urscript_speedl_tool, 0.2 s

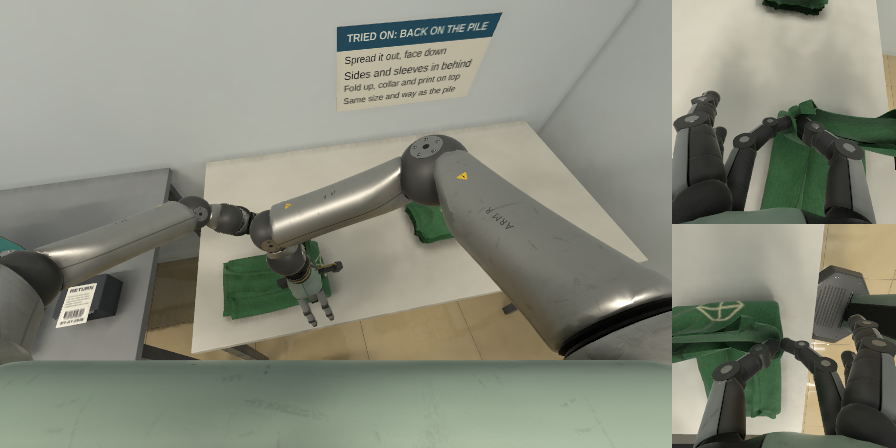R -56 718 243, 17 98 3, 29 -2 -96, 0, tips 0 -15 145, 23 78 145, 0 2 147, -23 78 145. L -107 715 424, 69 69 24, 32 1 -95, 0, tips 0 21 144, 23 -78 145, 0 3 143, -23 -78 145. Base. Head 0 57. Camera 846, 0 84 54, 100 0 0

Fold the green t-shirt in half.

speedl(in_tool([0.002, 0.000, 0.001, 0.00, 0.00, 0.00]), a=5) # right
rq_move(255) # right
set_thumb([0.000, 0.000, 0.000]) # right
set_index([0.000, 0.000, 0.000]) # right
set_middle([0.000, 0.000, 0.000]) # right
set_ring([0.000, 0.000, 0.000]) # right
speedl(in_tool([0.001, 0.000, 0.002, 0.00, 0.00, 0.00]), a=5) # left
rq_move(255) # left
set_thumb([0.000, 0.000, 0.000]) # left
set_index([0.000, 0.000, 0.000]) # left
set_middle([0.000, 0.000, 0.000]) # left
set_ring([0.000, 0.000, 0.000]) # left
set_base([-0.049, 0.256, -0.01])
set_head([0.00, 0.00])
